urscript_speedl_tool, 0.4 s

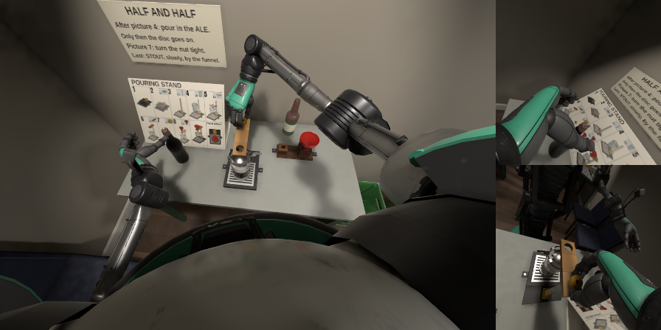R -16 452 440, 0 100 3, -56 3 -83, 26, tips 15 25 125, 24 66 126, 6 66 126, -10 40 66, -22 39 60. L -311 412 328, 11 27 96, 99 0 -11, 88, tips 15 5 124, 21 -98 126, 4 -98 125, -13 -98 121, -28 -97 106. Base. Head -14 60. Camera 704, 0 87 49, 100 0 0

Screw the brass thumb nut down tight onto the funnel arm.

speedl(in_tool([-0.001, -0.002, 0.002, 0.01, 0.00, 1.71]), a=5) # right
rq_move(238) # right
set_thumb([0.003, 0.047, -0.015]) # right
set_index([-0.002, -0.025, -0.007]) # right
set_middle([-0.001, -0.029, -0.011]) # right
set_ring([0.000, 0.000, -0.012]) # right
set_little([0.003, 0.003, -0.012]) # right
speedl(in_tool([0.000, 0.000, 0.000, 0.00, 0.00, 0.00]), a=5) # left
rq_move(20) # left
set_thumb([0.000, 0.000, 0.000]) # left
set_index([0.000, 0.000, 0.000]) # left
set_middle([0.000, 0.000, 0.000]) # left
set_ring([0.000, 0.000, 0.000]) # left
set_little([0.000, 0.000, 0.000]) # left
set_base([0.000, 0.000, 0.000])
set_head([0.00, 0.00])
